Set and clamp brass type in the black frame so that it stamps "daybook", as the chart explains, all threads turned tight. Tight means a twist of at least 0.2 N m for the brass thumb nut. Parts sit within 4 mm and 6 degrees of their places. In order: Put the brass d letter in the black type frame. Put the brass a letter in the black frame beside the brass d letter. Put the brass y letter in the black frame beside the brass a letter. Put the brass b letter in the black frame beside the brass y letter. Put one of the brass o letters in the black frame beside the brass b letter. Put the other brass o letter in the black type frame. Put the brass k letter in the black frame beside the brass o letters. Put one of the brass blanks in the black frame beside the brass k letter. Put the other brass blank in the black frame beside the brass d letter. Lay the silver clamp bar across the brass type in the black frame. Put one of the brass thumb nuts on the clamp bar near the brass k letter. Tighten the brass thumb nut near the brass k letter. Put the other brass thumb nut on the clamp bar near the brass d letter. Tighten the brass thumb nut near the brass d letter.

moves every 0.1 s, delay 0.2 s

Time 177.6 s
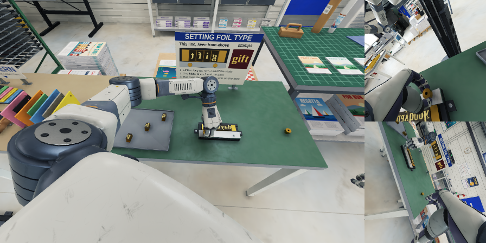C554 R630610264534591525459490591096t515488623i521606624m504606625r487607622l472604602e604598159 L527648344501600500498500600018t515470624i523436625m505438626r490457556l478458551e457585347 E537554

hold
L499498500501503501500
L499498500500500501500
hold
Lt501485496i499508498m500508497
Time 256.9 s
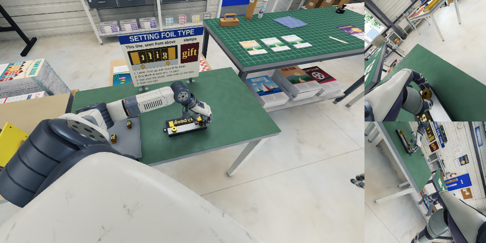C554 R630610264534591526459490591096t515488623i521606624m504606625r487607622l472604602e604598159 L523649357500600499403500476029t515475624i524432626m506432626r490459565l478461559e423607322 E537554

L501499501501441501500
L501500501501440501500
L501500500501441501500
L501500499501442501500
L501499499501453501500
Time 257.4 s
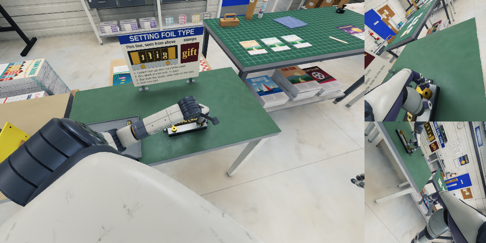C554 R630610264534591526459490591096t515488623i521606624m504606625r487607622l472604602e604598159 L523649358501600499464500407029t515475624i524432626m506432626r490459566l478461559e440624307 E537554

L501499499500467502500
L500500500500482502500
hold
L499501500
hold
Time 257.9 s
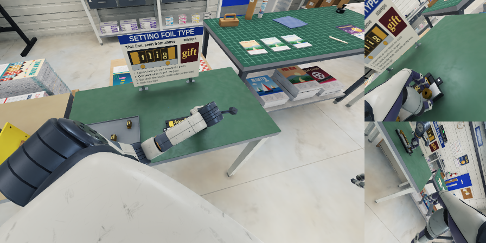C554 R630610264534591526459490591096t515488623i521606624m504606625r487607622l472604602e603598159 L523649358500600500522500402029t515475624i524432626m506432626r490459566l478461559e456629302 E537554

hold
Lt500495500i500507500m500506500
hold
Lt500495500i500507500m500506500
Lt501500500i500503499m500502499
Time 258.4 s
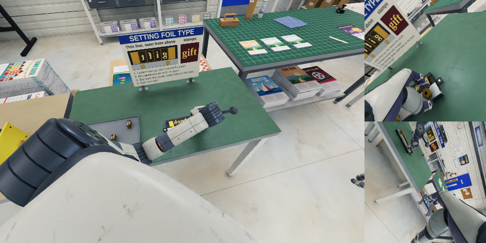C554 R630610264534591526459490591096t515488623i521606624m504606625r487607622l472604602e604598159 L523649358500600500522500403022t515472625i524436626m507435626r490459566l478461559e456629302 E537554

Lt501492498i499506498m500505498r500500499
Lt501484495i498510496m499508496r500500497l501500497
Lt502478493i498513496m499511495
Lr500500497
L500500499500504500500m500511496r500500497l501499497
L500500499500511500500
L499500500500524500500i497513496r500500497
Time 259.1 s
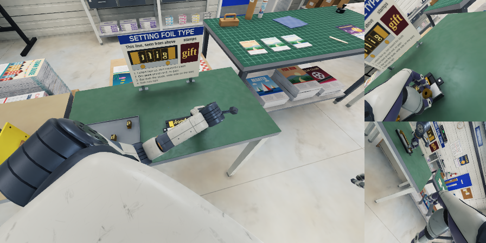C554 R630610264534591526459490591096t515488623i521606624m504606625r487607622l472604602e604598159 L523649358500600500522500402018t515470624i525437626m506436625r490459562l479461556e456629302 E537554

L499500500500540500500r500500497l500500498e454488514
L499500500500552500500
L499500499500558499500r499499497l500500498
L499500500499559499500
L499500500499559499500
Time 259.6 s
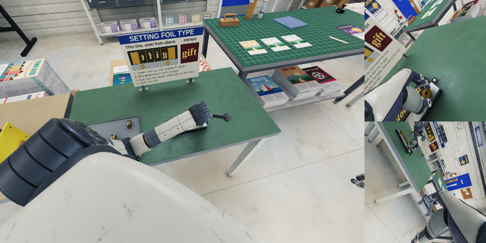C554 R630610264534591526459490591096t515488623i521606624m504606625r487607622l472604602e603598159 L523649358499600500465500406019t515470624i524437626m506436625r491459558l479460553e436622309 E537554

L499500500499559500500t501480493r500499499l500499499
L499500500500558499500
L499500501499556499500
L499500501499556499500
L499500502499556499500e524490522
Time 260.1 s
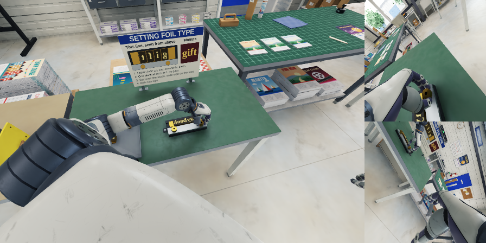C554 R630610264534591526459490591096t515488623i521606624m504606625r487607622l472604602e604598159 L523649358499600500401499485018t514470624i524437626m506436625r490458556l478459551e423605325 E537554

L499500502500557499500
L500500501500558499500
L500500501500559500500
L500500502499560500500
L501500502499559501500
